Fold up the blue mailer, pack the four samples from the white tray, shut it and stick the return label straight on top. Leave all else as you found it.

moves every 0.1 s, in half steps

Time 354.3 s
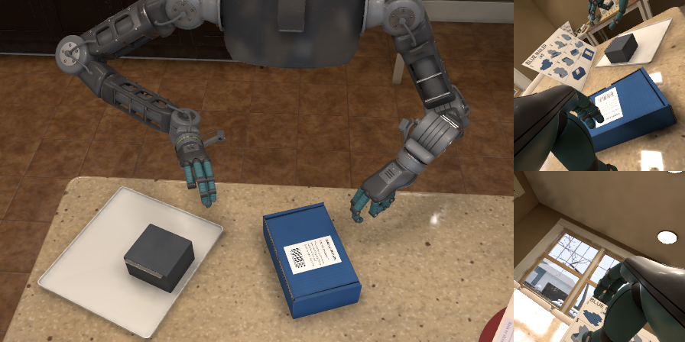C548 R472727442520553417512415449052t515513624i524580625m506581625r490540566e387710548 L566743447497600497589504546062t515492624i524415626m506415625r490460566e624742525

L590468520500508502500
L584470520500508500500
L555480513500506500500
L522492504500502500500
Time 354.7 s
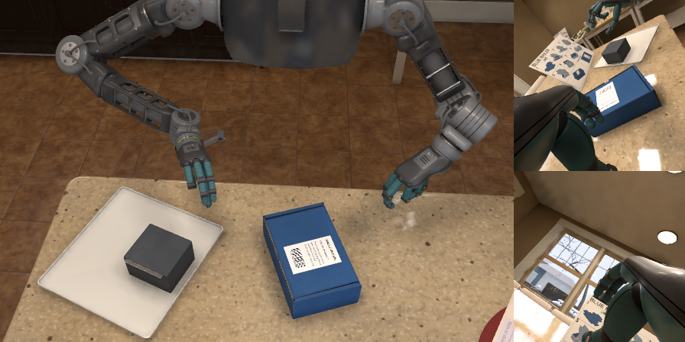C548 R473728442520553417512415449052t515513624i524580625m506581625r490540566e387710548 L582737451495600497591506541062t515492624i524415626m506415625r490460566e630739530

hold
hold
L500500500
hold
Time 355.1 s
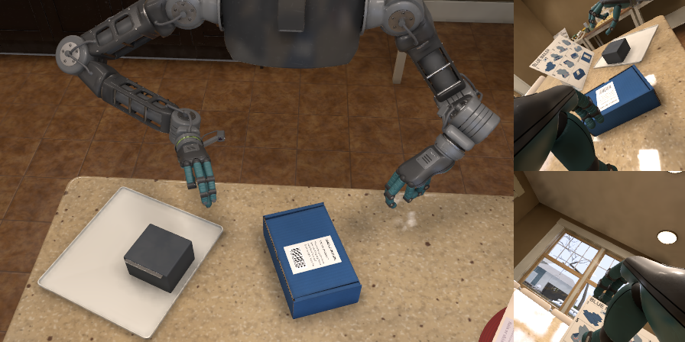C548 R473728442520553417512415449052t515513624i524580625m506581625r490540566e387710548 L582737451495600497591505541062t515492624i524415626m506415625r490460566e630739530

hold
hold
hold
hold
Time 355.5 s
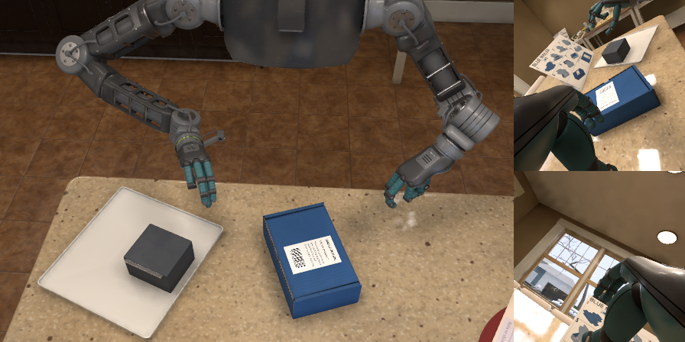C548 R473728442520553417512415449052t515513624i524580625m506581625r490540566e387710548 L582737451495600497591505541062t515492624i524415626m506415625r490460566e630739530

hold
hold
hold
hold
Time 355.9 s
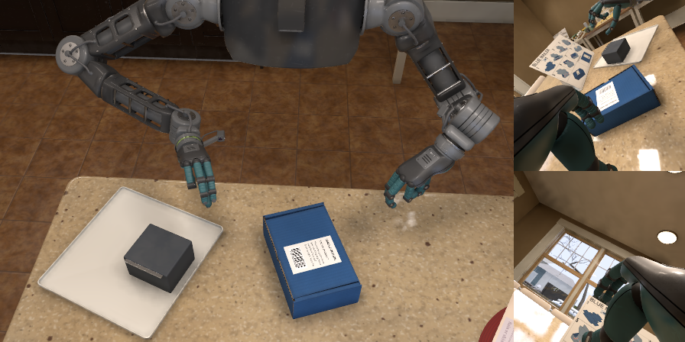C548 R472728442520553417512415449052t515513624i524580625m506581625r490540566e387710548 L582737451495600497591505541062t515492624i524415626m506415625r490460566e630739530

done
